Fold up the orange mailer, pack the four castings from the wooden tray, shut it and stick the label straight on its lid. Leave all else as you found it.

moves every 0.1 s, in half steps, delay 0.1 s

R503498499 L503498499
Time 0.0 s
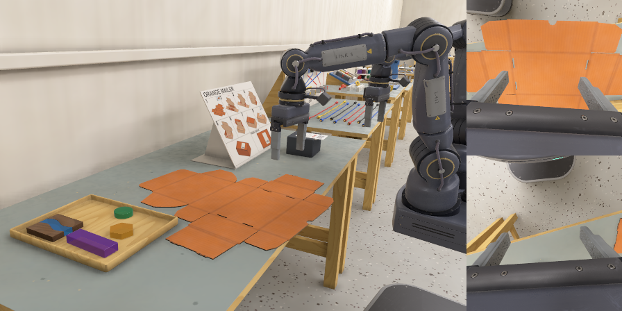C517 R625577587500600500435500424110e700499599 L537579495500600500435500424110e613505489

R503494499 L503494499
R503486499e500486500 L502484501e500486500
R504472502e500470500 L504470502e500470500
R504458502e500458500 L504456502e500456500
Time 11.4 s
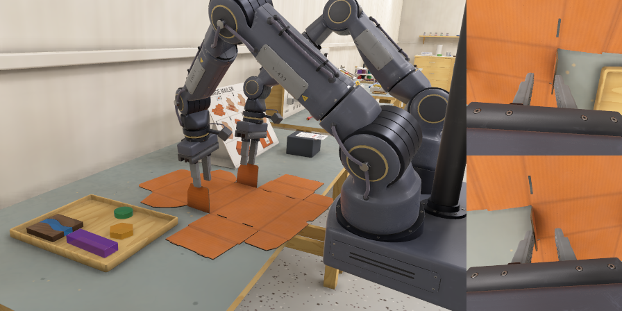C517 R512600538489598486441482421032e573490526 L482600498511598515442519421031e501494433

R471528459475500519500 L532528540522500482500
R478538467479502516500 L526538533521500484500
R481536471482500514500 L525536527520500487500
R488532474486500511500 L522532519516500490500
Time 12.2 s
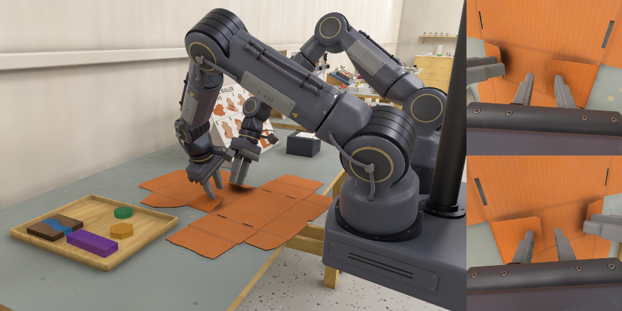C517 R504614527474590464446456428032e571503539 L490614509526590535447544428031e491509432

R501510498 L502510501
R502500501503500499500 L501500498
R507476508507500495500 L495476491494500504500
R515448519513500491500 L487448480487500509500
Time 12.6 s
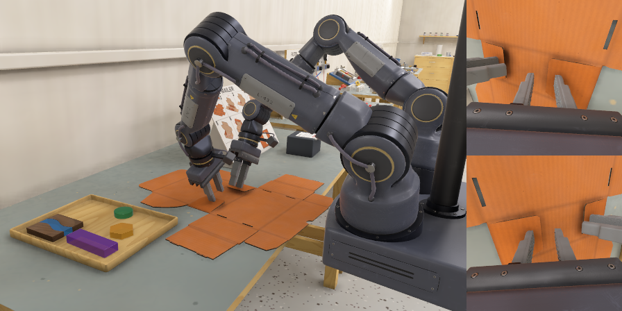C517 R504614527475590465446457427032e571503539 L490614509526590535446543427031e491509433

R527424531517500488500 L478424467482500514500
R539420543520500485500 L471420450480500515500
R559430548521500484500e530442457 L470430430480500515500
R582442546520500485500e541442462 L477442409480500515500
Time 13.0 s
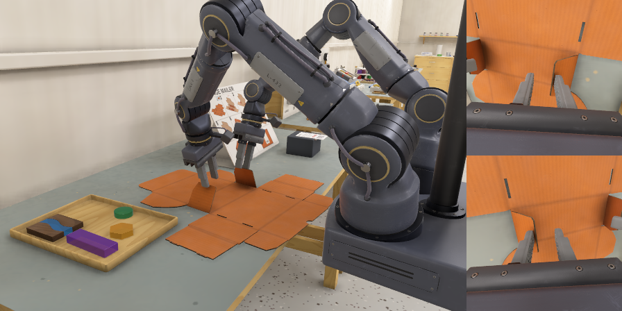C517 R511598536484596479442474423032e576489529 L484598499516596521443527422032e500494430

R608464525515500487500e557446474 L507464390485500513500
R626488501511500492500 L535488381489500510500
R634506480508500493500 L557506377490500506500
R629516467507500495500 L568516386494500504500
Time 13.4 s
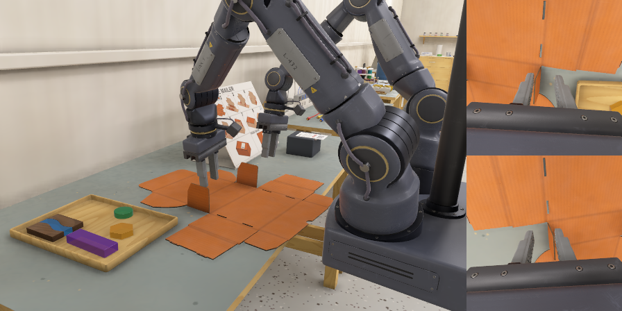C517 R532594538490599487441483421032e586481526 L487594479509599513441516421032e507485421

R620526454504500495500 L578526398495500502500
R617534441504500497500 L588534405495500502500
R605536440504500497500 L588536418496502503500
R595534442 L582534426496500503500
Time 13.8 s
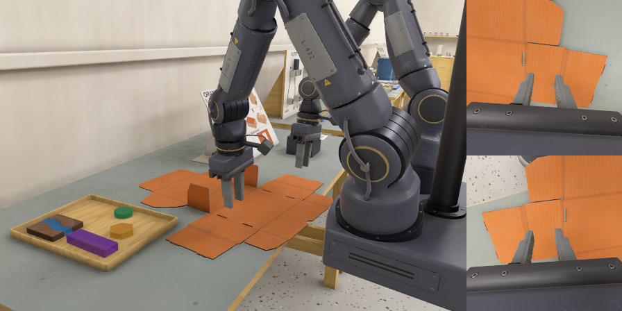C517 R556600529492599490441487421032e598474522 L504600459507599510441512420032e515478412

R573526455502500496500 L564526442497500501500
R554520466 L547518458
R528510483 L527510477
hold
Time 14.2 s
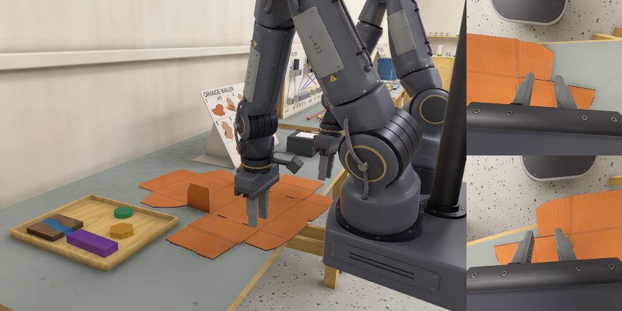C517 R570605520494599492441489420032e599473520 L516605448506599509441511420032e519475411

hold
hold
R501528498 L501526498
R501554498 L499552497
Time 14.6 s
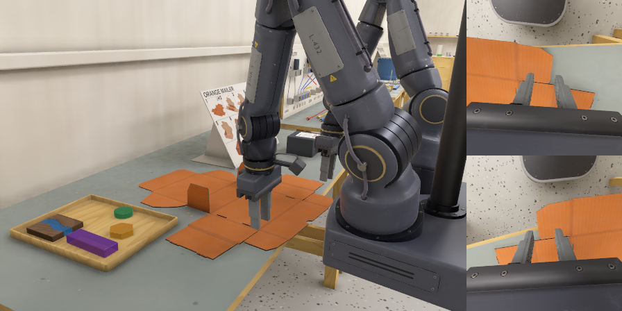C517 R570605520494599492440489420032e599473520 L516605448506599509441511420032e519475411

R500558500 L498558499
R500544500 L500544500499500502500
R503534499 L503534499
R502528496 L504528500
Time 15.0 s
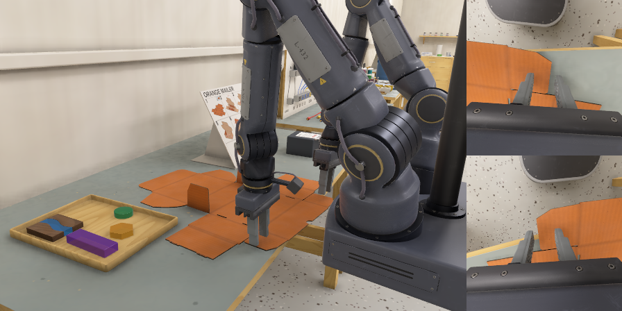C517 R570617520494599491440489420032e586482527 L516617448506599508441510420032e512482426

R496516494 L506516505
R492504489 L508506511
R491500487 L511502514
R492498485 L513500515
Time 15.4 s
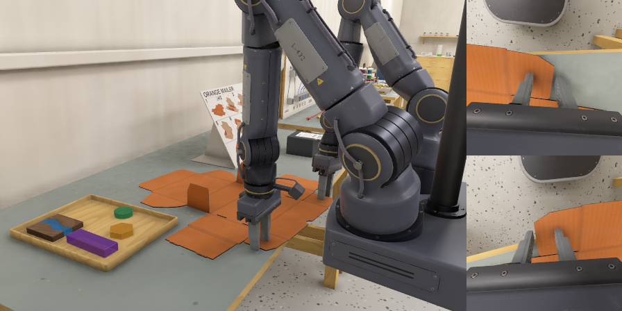C517 R569619519494599491440489420032e583483528 L516619449505600508441509420033e512484430

R494492490 L510494511
R495484491 L509486509
R494474490499498502500 L508476511
R493468488 L512468512
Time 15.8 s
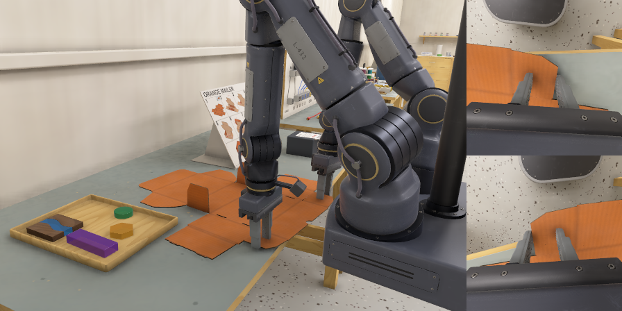C517 R568617518495600492440491420036e583482525 L517617450505600507441508420035e513483431

R490464484 L515464516504502497506e509480453
R485460480498500504506 L518460522e510482452
R480458473 L522458528
R476460466 L527460535
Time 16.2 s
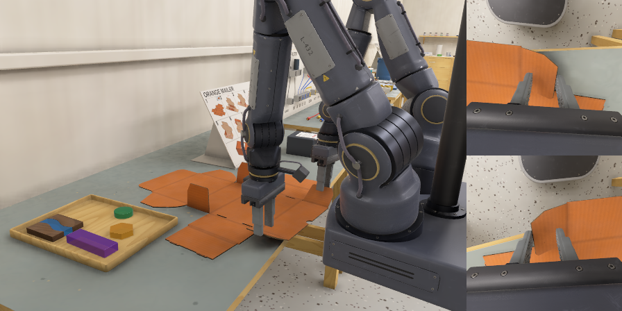C517 R567610516495600493440492420036e589476519 L519610452505600506441508420035e517478423

R473466460496498505500 L531468542508500497500
R473470460494500504500 L532470540506500496500
R468476456490500506500 L534476541510500494500
R467484453486500511500 L536484544514500489500
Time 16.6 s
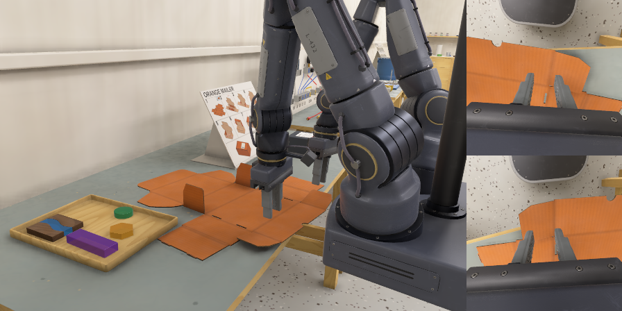C517 R560603507492599489441486421032e594472513 L525603461508599511441514421031e521475419

R467496453480500513500 L535496546519500485500
R468506456479500516500 L535506543521500484500
R470518461478500518500 L530516539523500484500
R477524465479500516500 L528524534520500485500
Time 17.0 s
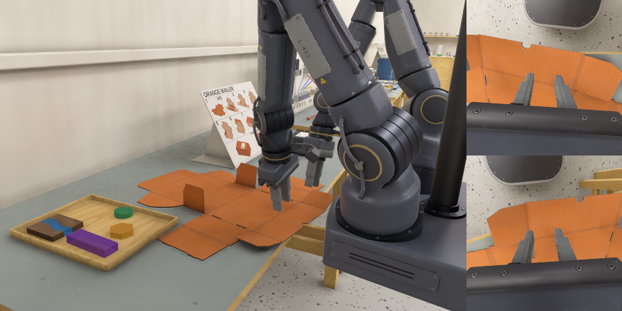C517 R554603499483596477443472423032e594474519 L531603469517596523443528423031e517477419

R483532472482500514500 L523532527518500486500
R486536478486500511500 L517538519514500489500
R492536485490500506500 L512536512510500494500
R494532488494500504500 L509532509506500496500
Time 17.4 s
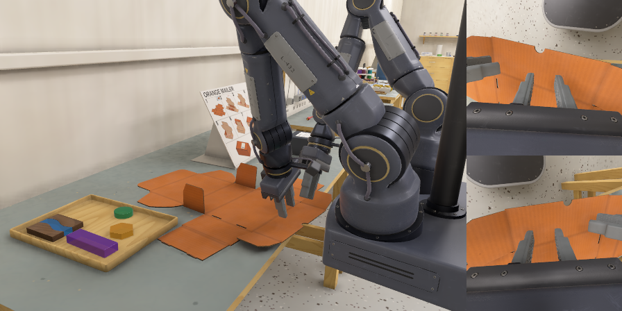C517 R550610494475591466446458427032e590484535 L535610474525591533446542427031e506486421

R497526492 L506526505
R499516497 L504518502
R501510498 L503510499
R502500501502500501500 L499498497
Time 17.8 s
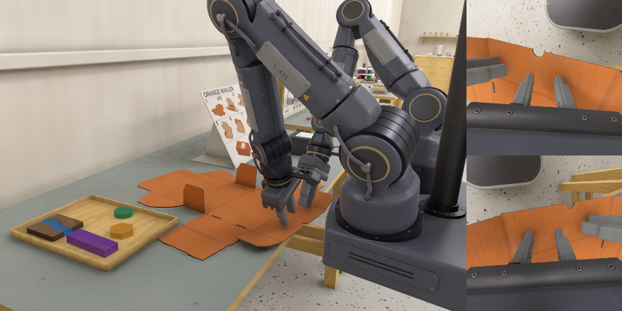C517 R550615493474590465446456428032e586491540 L536615475526590535446544428031e501492426

R509472509506500496500 L494470488493500505500
R517440519513500491500 L486440478486500511500
R530418534520500485500 L476420462481500515500
R539416552524500483508 L459418447479500516508
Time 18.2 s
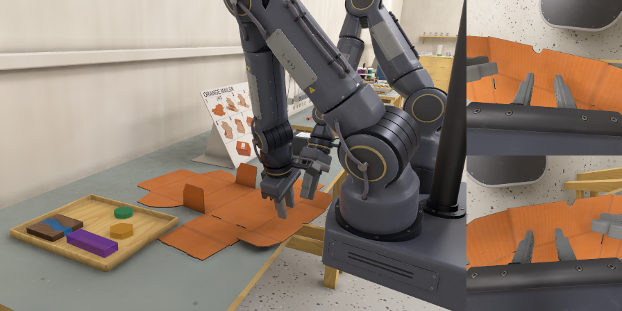C517 R553605497479594472444465425032e593478527 L533605471520594528444534425031e512481420

R542432578521500484500 L436432436477500516500
R541450604521500484500 L412448433477500516500
R532472627519500485500 L390472438480500513500
R522490642517500488500 L370492442485500513500
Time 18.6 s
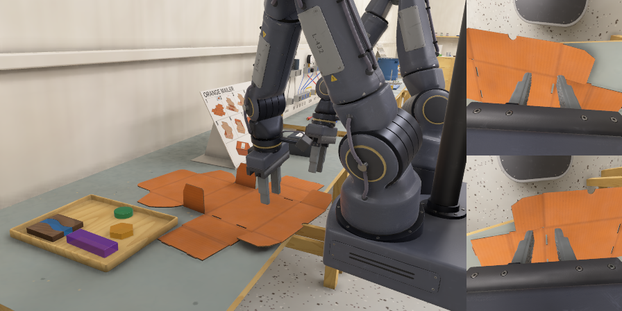C517 R560594516489598486442482421040e607470517 L517594458510599514441517421039e523473405

R514514647511500490500 L366516446489500508500
R511532643511500492500 L366532451490500506500
R506548630 L378550459
R503556613 L393556468e429550508
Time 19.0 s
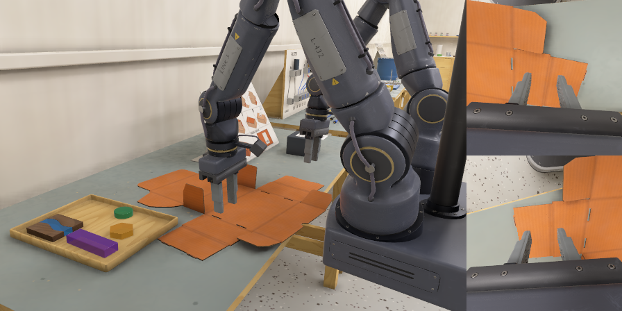C517 R562598541494600492441490420040e603473523 L493598450506600508441510420039e517476405

R500552587 L418552476499500502500e440546504
R500538560 L442538483e456536503
R500520531 L470520492
L490506497
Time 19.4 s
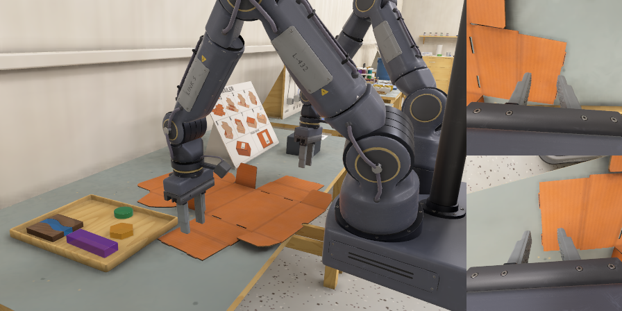C517 R561608558495600492441491420040e596482535 L478607445506600507441509420039e505485406

hold
hold
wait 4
L502500501
hold
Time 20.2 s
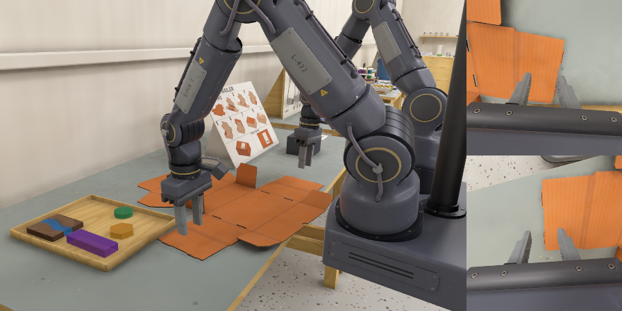C517 R561608558494600493441491420040e596482536 L477608445506600507441509420039e504486406

hold
L503498499
R505494480500500500492 L517492497500500500492
R512486448500502500500 L543484494502502501500
R517478410500504500500 L572478493502504501500
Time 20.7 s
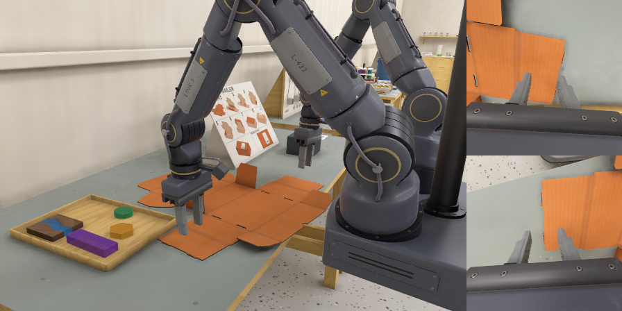C517 R561608557494600493441491420040e596482535 L478608445506600507441509420039e505486406

R522476382499506502500 L600476495503506499500
R519480369 L610482502
R516490366497502501500 L610490507
R511498385 L590498510
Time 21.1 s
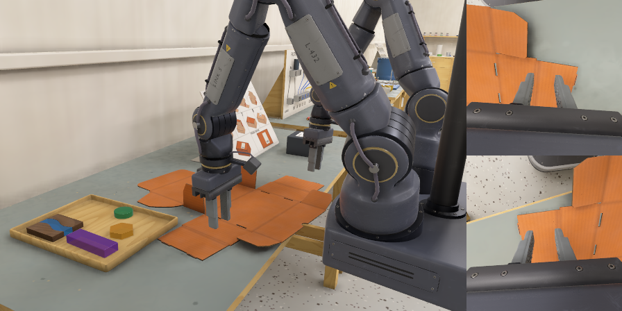C517 R565603532493600493438490422032e599473521 L499603445506599508438510422031e516477405

R507502408 L571502510
R502500445 L543502507
R502500472
hold
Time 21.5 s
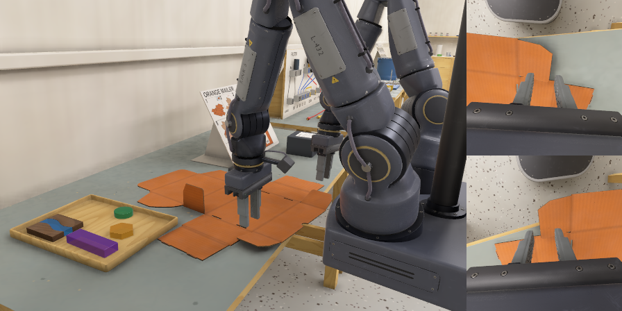C517 R566604516494599492438490422032e597472516 L511604447506599508438510422031e518476408

L501498498
hold
R502506501496500503500 L501508498502500496500
R503522499493500505500 L501526498507500495500
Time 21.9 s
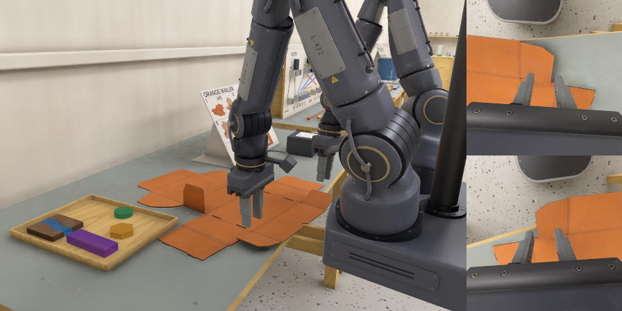C517 R567604516493599492438490422032e597472515 L511603447506599508438510422031e518476407

R501532498490500506500 L501540498510502494500
R501534498489500508500 L502542496510502494500
R501528498491500509500 L502536496508500493500
R504526497494502508500 L502532496507500495500
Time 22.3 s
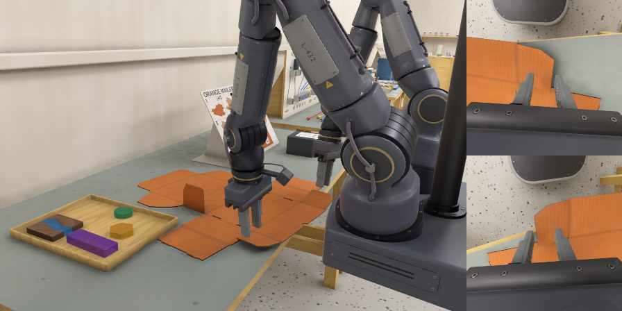C517 R566609516489598486439483423032e595476525 L511610446510599513438517423031e511480408

R501522498496500505500 L503526499507500495500
R501520498496500505500 L502522501506500496500
R497516496496500503500 L503516504504500497500
R495508491 L507508508
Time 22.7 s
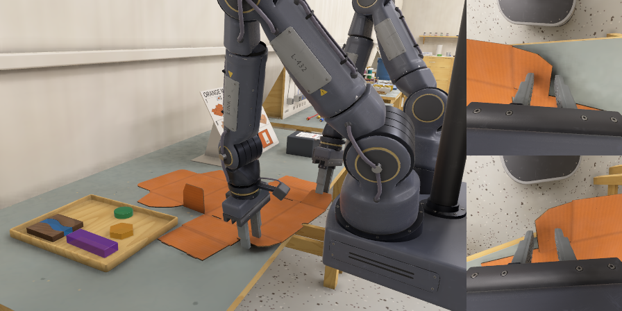C517 R566614515485597482439477424032e594481533 L511616446514597518439523424031e504486407

R492500489 L509500509
R494496490 L510496507
R495492491 L510490507
R494486488 L511482510
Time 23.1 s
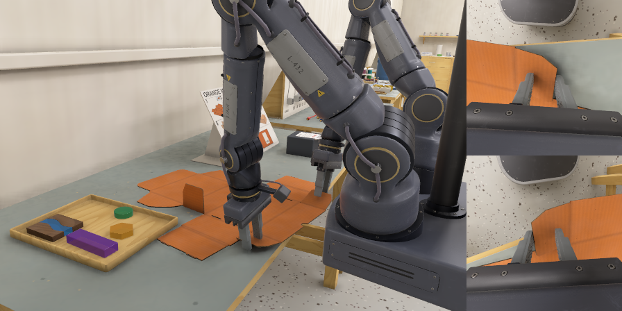C517 R565615514485597481439476424034e592482533 L512617448515597518439524424033e504487409

R491480487 L514472513
R490476484 L516466517
R487474480 L521464521
R484470477 L522466524
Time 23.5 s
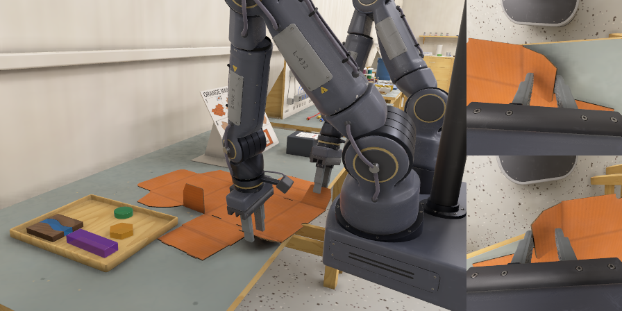C517 R564611512485597482439477424033e594479529 L514612450514597518439523424032e507483408

R478468472 L526466528
R475470465 L531470533
R474476463499500502500 L531476537503500499500
R470484461496500503500 L532482540504500497500
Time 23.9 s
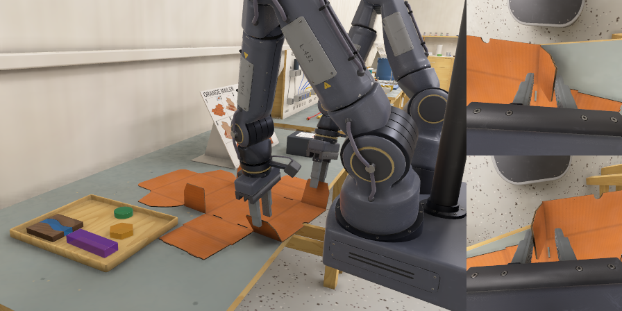C517 R559605505485597481439476424032e595474520 L519605456515597518439524424032e514479410

R468492460494500504500 L534490541506500496500
R465500457492500507500 L537500542508500493500
R467508457489500510500 L536510540511500490500
R473516465485500513500 L530516534514500489500
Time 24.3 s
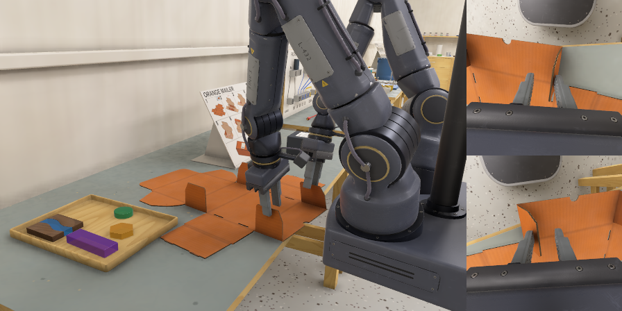C517 R553604498483596478440472425032e592475520 L525604464517596522440528425032e513479413

R477522469485500513500 L527524531515500487500
R481528475488500512500 L523530527514500489500
R485532480489500508500 L517532519511500492500
R490534484492500507500 L512534512509500495500
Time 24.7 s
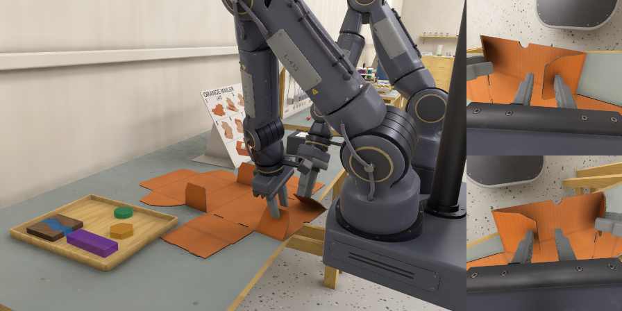C517 R548608492475592470442461428032e587483530 L530608470525592530442539428031e505486416

R494528490496500505500 L508530506506500496500
R498522495 L505522503
R499514497 L504512500
L503506499
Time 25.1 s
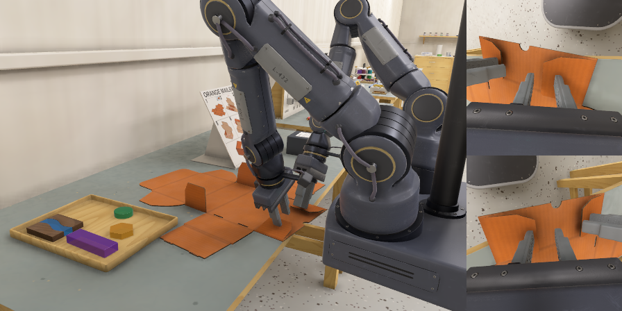C517 R546614490473590466444456430032e582491537 L532615472527590535444544430031e499493420

R505492503502500496500 L498490495496500503500
R513464511508500493500 L493460488490500506500
R522436524514500489500 L482434473483500512500
R534420536518500486500 L473422460481500515500
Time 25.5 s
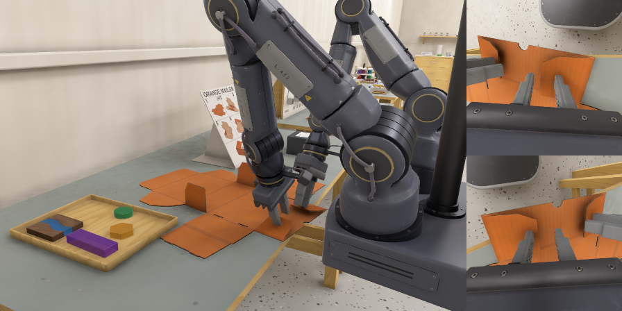C517 R547612491475591468443460429032e584486533 L531612471526591532443541429031e502489419

R541424553521500484508 L456426450481500517508e578438435
R547434574522500482500 L438434441479500516500
R541456589519500485500 L420456441481500515500
R531478606515500487500 L406478450485500513500
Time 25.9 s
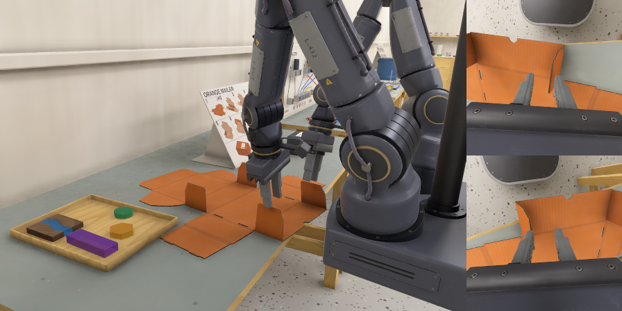C517 R555596503486597483439478424040e602469513 L520596460514598517439522424031e521474404

R525494614511500490500 L395494456489500510500
R521504617511500490500 L391504458489500508500
R518516615511500492500 L395516460490500506500
R513528611507500495500 L399528465493500505500
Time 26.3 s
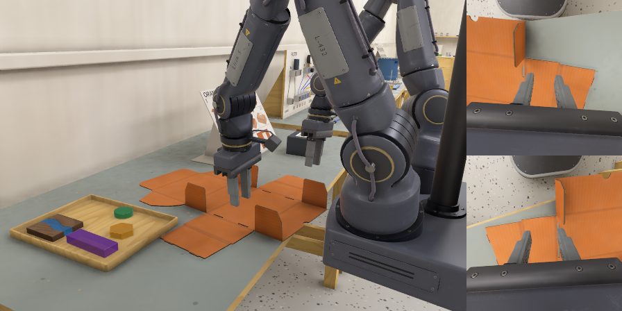C517 R559594523492599489438487423040e604470517 L502594452508599510438513423031e519475402

R508540602504500497500 L403540471
R505548596503500499500 L408548478
R503548581 L422546482499500502500
R501538563 L440538486
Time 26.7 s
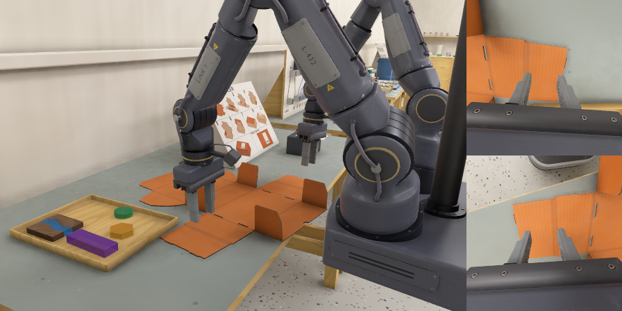C517 R561602545494600492438491422040e598476527 L481602446506600507438510422039e509482404

R503524539 L462524491
R502510519 L485510495
L498500499
hold
